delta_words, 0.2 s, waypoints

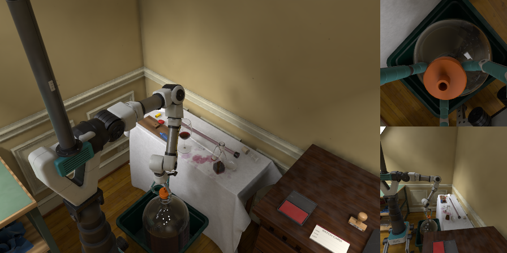R -119 1403 1095, 10 99 13, -38 16 -91, 63, tips 0 -35 198, 34 20 199, -33 20 199. Base. Camera 1992, 1 64 77, 100 -2 0

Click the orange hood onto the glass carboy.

R left 1 down 8 away 1 tipaway 0 close 15t500527493i459479486m541481486 B500500500
